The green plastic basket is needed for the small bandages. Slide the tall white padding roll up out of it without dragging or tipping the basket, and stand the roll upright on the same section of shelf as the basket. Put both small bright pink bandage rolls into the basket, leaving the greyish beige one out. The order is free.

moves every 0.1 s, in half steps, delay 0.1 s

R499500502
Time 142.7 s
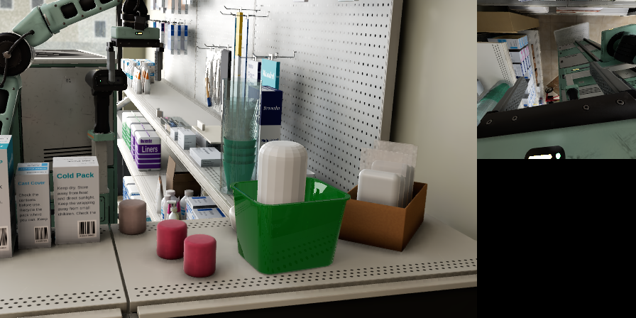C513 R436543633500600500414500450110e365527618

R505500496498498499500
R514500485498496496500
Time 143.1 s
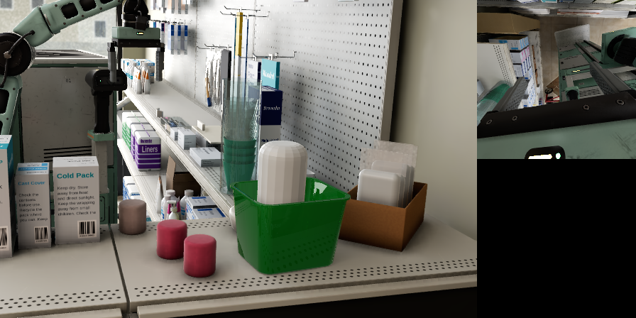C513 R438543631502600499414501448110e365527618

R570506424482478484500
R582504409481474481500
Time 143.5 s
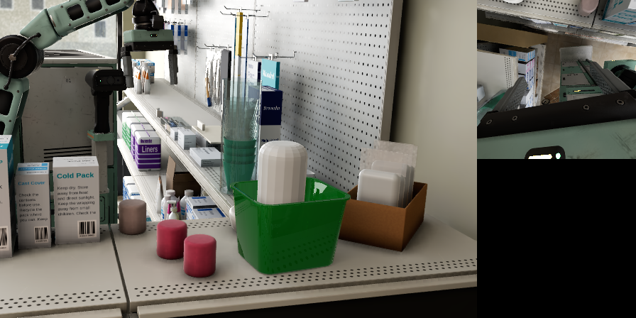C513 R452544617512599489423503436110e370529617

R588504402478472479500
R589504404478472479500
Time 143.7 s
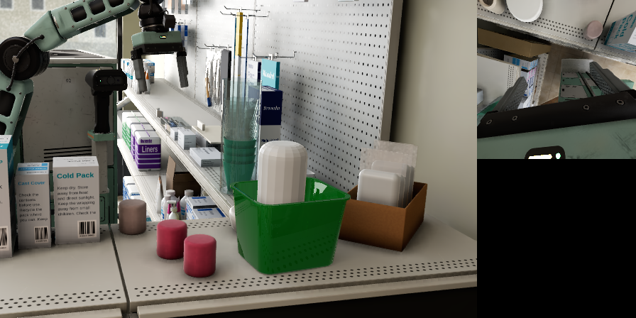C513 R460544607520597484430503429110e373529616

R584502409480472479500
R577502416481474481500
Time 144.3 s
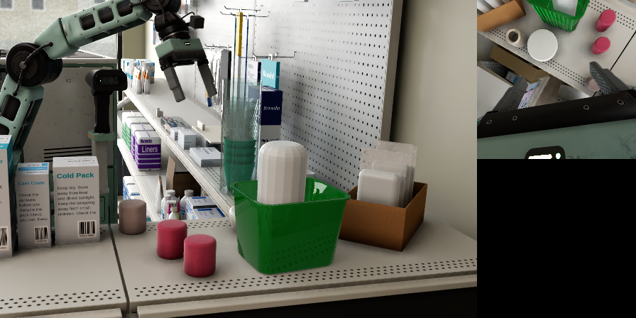C513 R479545586539589476447500415110e381532611

hold
R498498503498500499500
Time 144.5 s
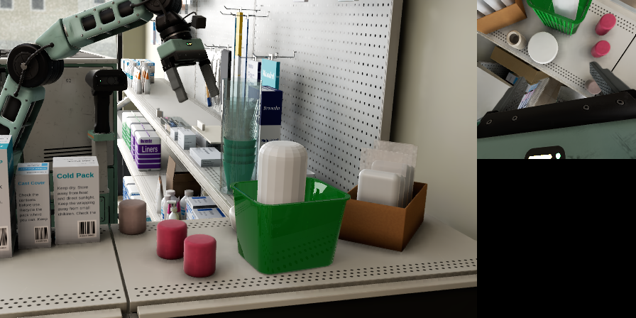C513 R480546585540588476447500415110e382533610

hold
R500500500
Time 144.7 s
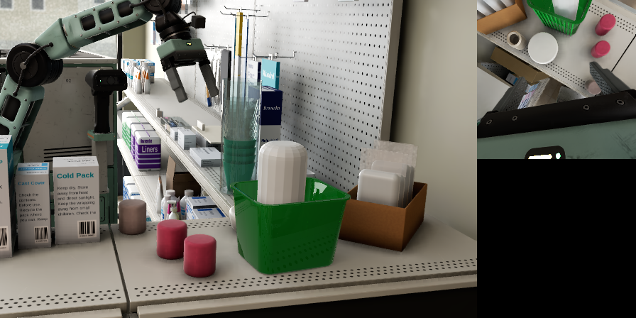C513 R480545585540588475447500415110e382532610

R503502495498500496500
R512508484495500492500
R524516468491498485500
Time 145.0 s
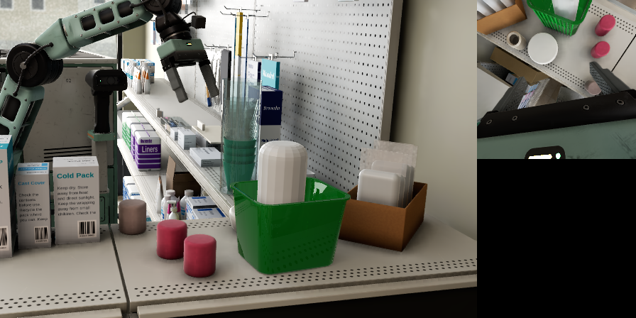C513 R481546584540588475447500415110e381532610

R536524452486498477500
R544528440483498471500
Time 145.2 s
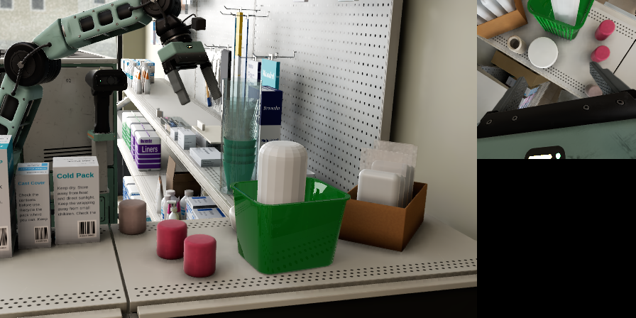C513 R483547582544586473448500415110e380532610

R549532432480498467500
R551532428480496464500
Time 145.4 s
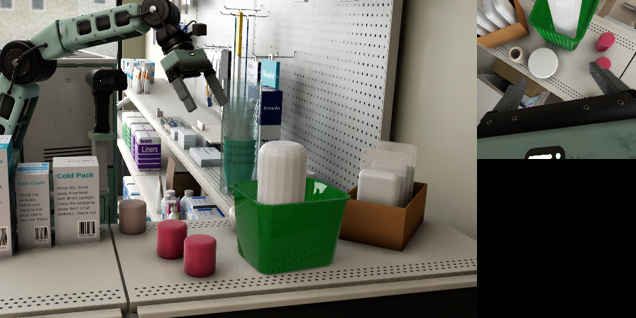C513 R487550576552580469448500414110e377531610

R552534426480496464500
R551532428480496464500
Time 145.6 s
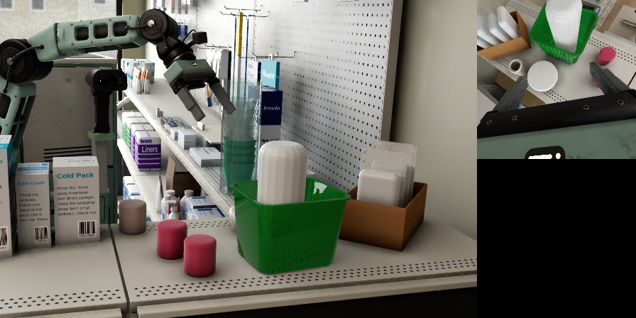C513 R492553569560571465449500414110e375530609

R550530430479498466500
R547528435480498467500
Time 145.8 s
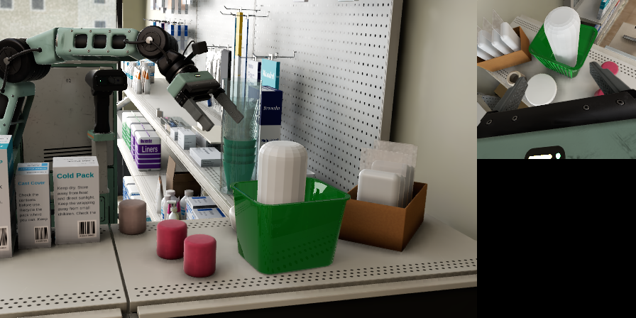C513 R497556562568562461450501413110e375530608

R541524445485498472500
R530520459488498478500
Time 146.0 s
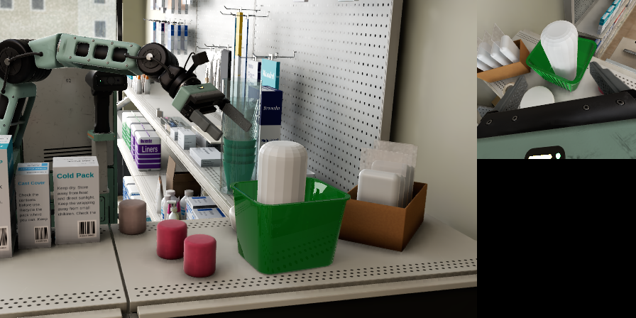C513 R501559556575551458451500413110e376531607

R517512475491498488500
R507502493
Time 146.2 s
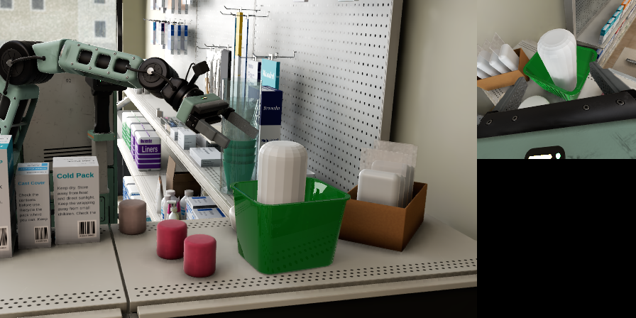C513 R505562551579544456451500413110e379532606

R501500498
hold
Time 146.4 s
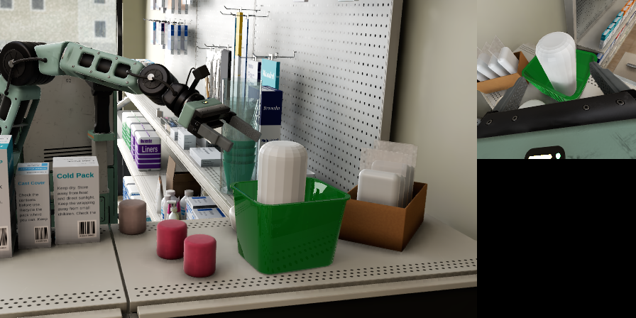C513 R506562549580541456452500412110e379532606

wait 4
R500496504
hold
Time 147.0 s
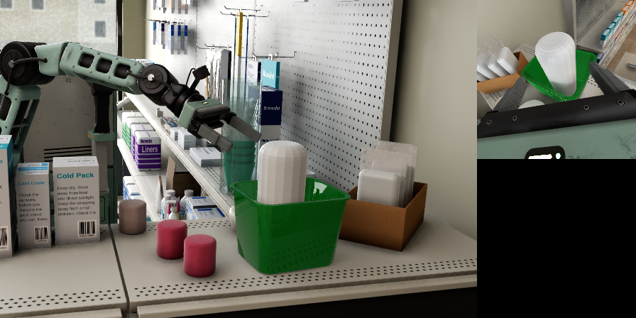C513 R506562549580541456452500412110e379532606

hold
hold
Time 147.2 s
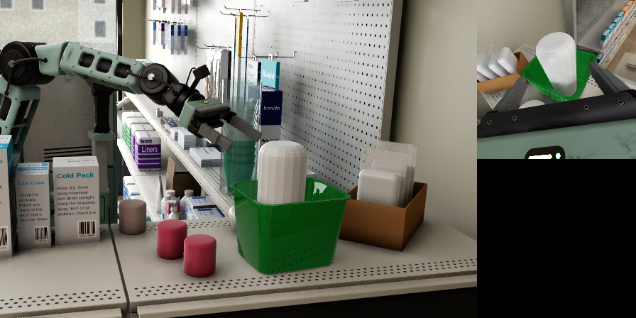C513 R506562550580541456452500412110e379532606

R508504495
R522512488499500497500
R545524473
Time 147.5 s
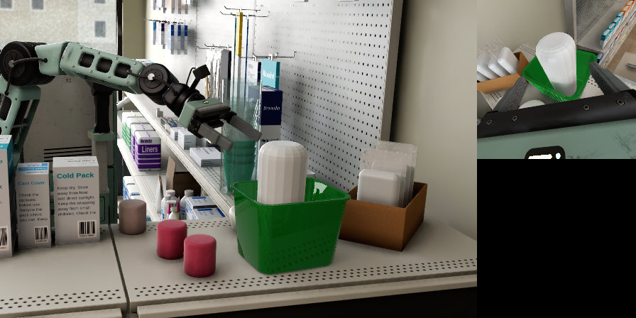C513 R506562549580541456452500412110e380532606

R562532463498500499497
R570536459
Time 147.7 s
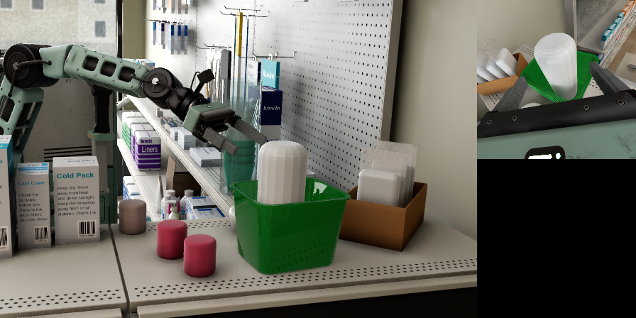C513 R510564547580540456452500412110e383534605

R567534464500500500500
R554528470
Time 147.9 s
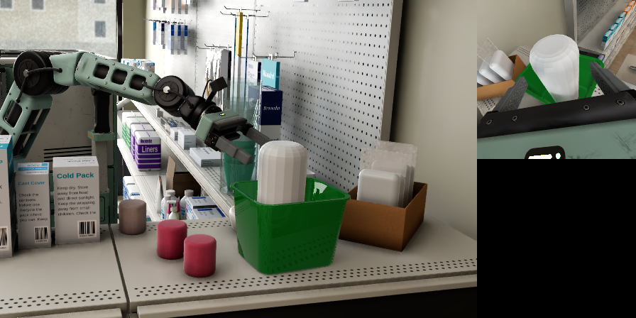C513 R517568543580541456452500412110e391538601

R542522477
R532516482
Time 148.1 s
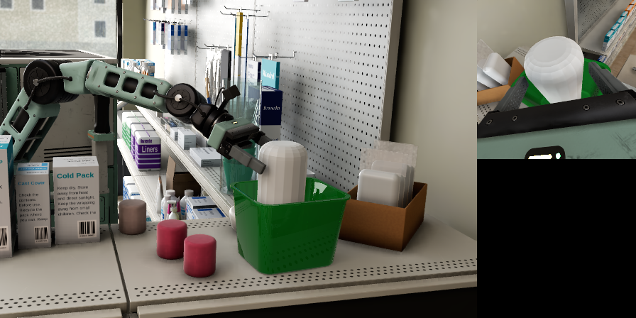C513 R522571540580541456452500412107e396542598

R526510488
R515506495
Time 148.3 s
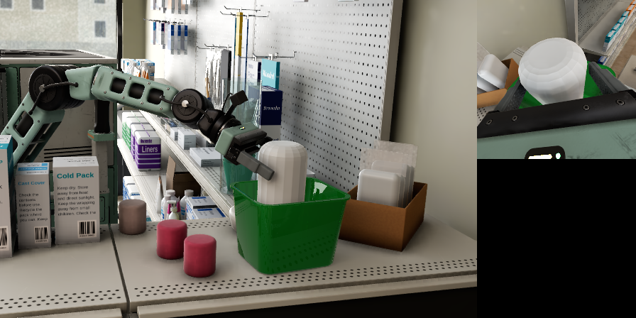C513 R526573538580541456452500412107e400544596

hold
hold
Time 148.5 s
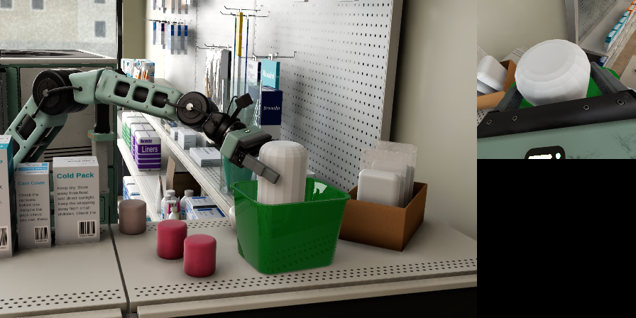C513 R528574537580541456452500412107e402546595

R496496502500500500460
R497498501500500500460
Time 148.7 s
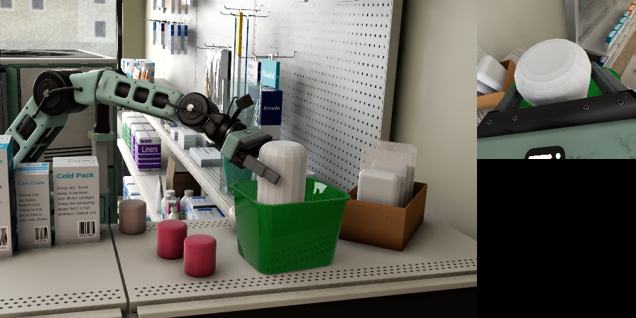C513 R528574537580540456452500412107e402546595

R499498502500500500460
R499498502500500500460
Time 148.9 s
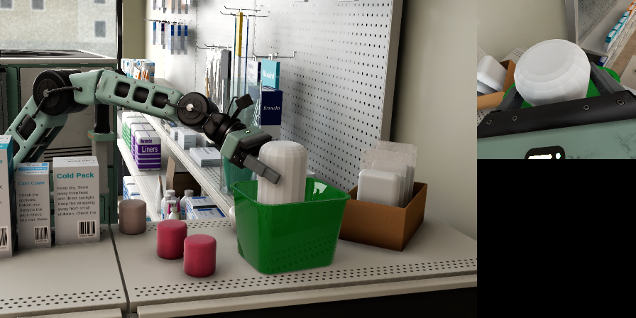C513 R528574536580541456452500412086e402546595

R498498503500500500490
R498498503498500499490
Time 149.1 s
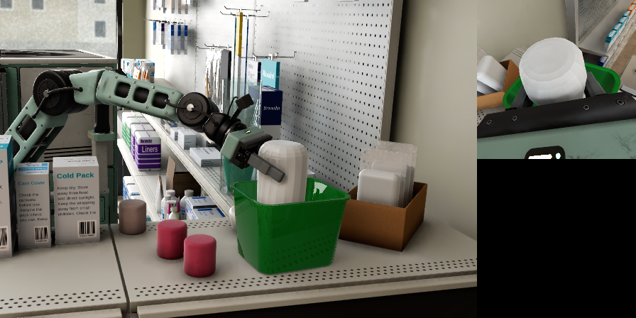C513 R528574537580541456452500412067e402546595

R498498503498500499490
R498498503500500500490
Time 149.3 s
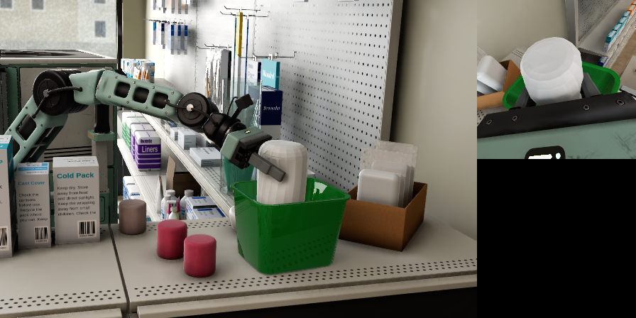C513 R528574537580540456452500412054e402546595

R499498502500500500490
R499498502500500500490
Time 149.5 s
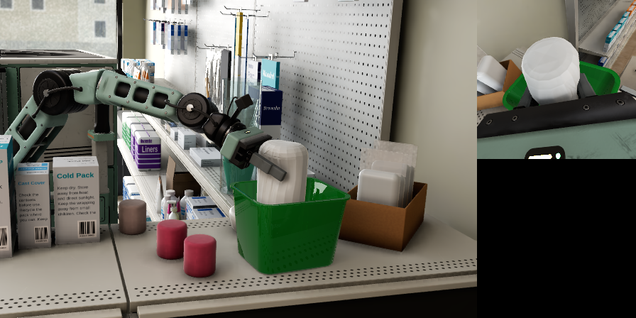C513 R528574537580540456452500412046e402546595

R499498502500500500491
hold
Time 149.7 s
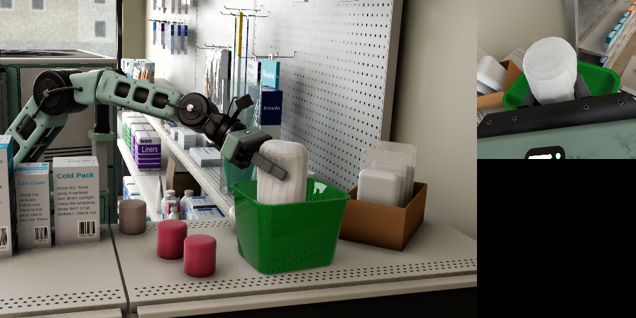C513 R528574537580540456452500412039e402546595

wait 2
R498492503
R498480503500500500496e503482507
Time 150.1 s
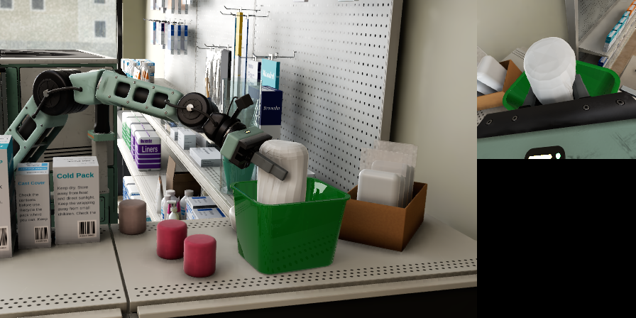C513 R528574536580540456452500412039e402546595

R498462503500500500509e503464507
R498500503e502488501
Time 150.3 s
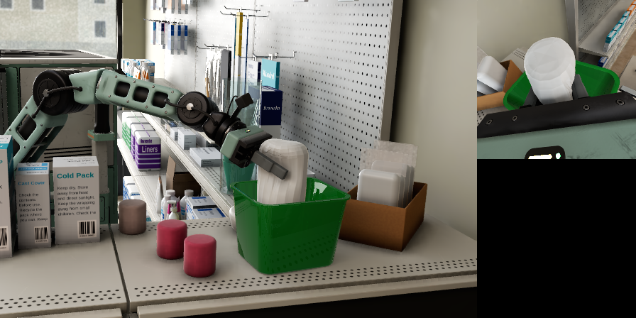C513 R528573536580541456452500412037e402545595

Re499520494
hold
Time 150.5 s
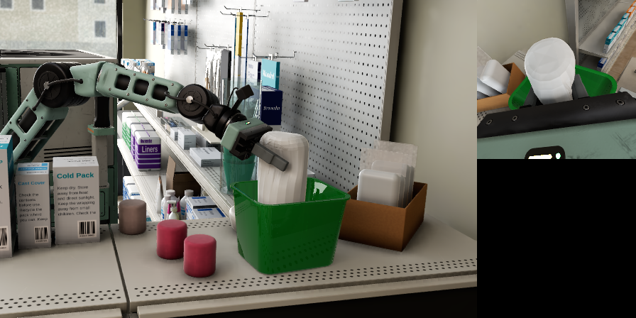C513 R528570537580540456452500412037e402542596

hold
hold
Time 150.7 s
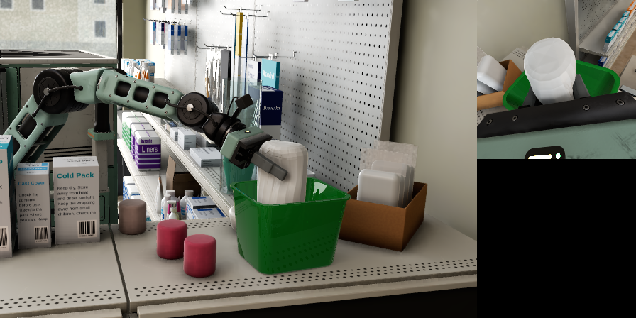C513 R528573536580540456452500412039e402546595

hold
R499496502
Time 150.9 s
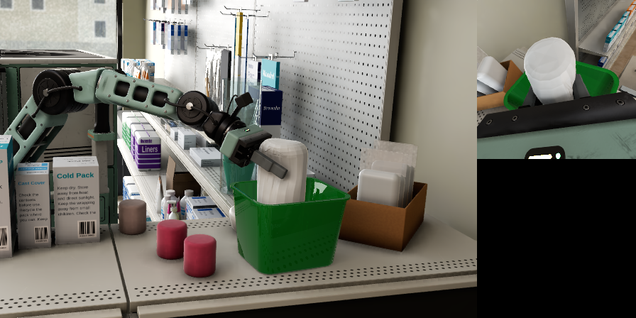C513 R528573537580541456452500412039e402546595

R499484502e500486500
R498466503e500468500
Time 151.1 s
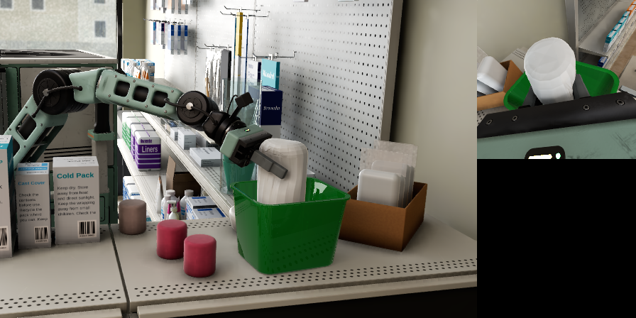C513 R528573537580541456452500412039e402546595

R498452503e500454500
R500452504e500452500
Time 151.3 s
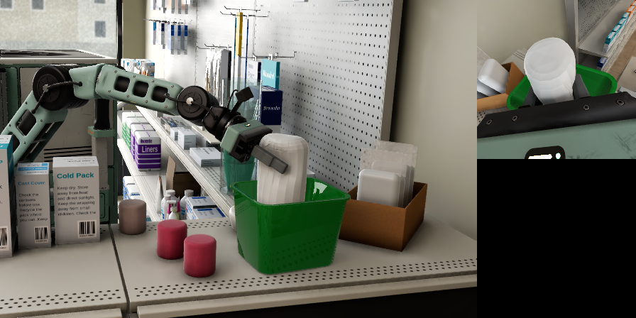C513 R528569536580541456452500412039e402543595

R499464502e500464500
R498480503
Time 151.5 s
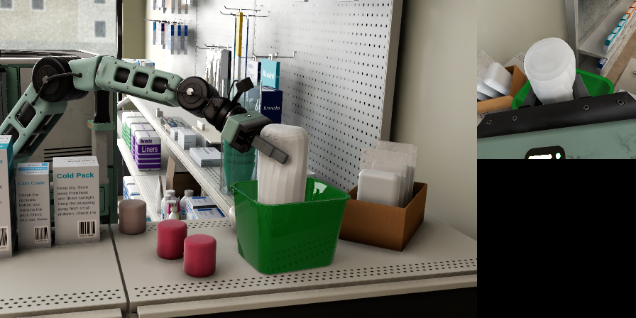C513 R528565537580541456452500412039e402539595

hold
hold
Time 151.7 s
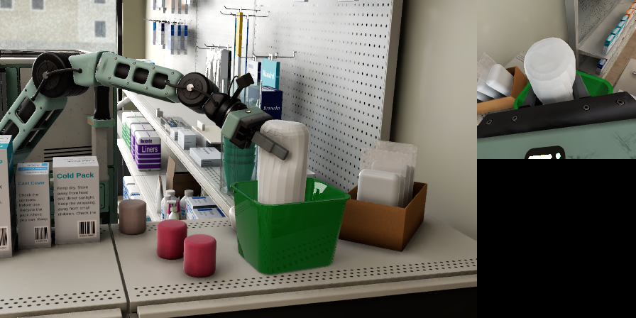C513 R528564536580541456452500412039e402536595

hold
hold
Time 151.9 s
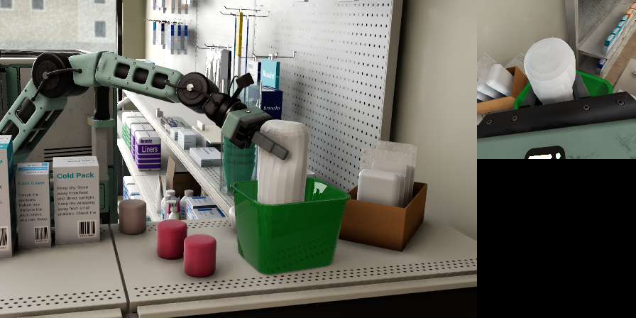C513 R528564537580541456452500412039e402536595

hold
R498484503
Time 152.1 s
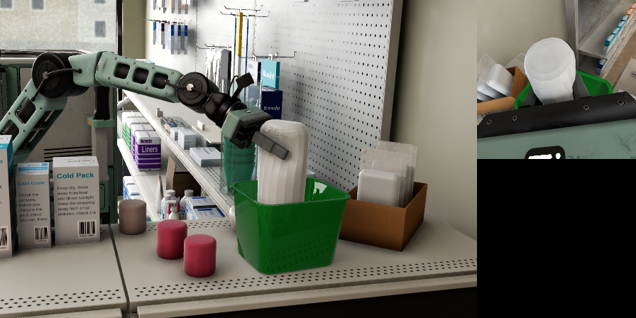C513 R528564537580541456452500412039e402536595

R498468503
R496438502
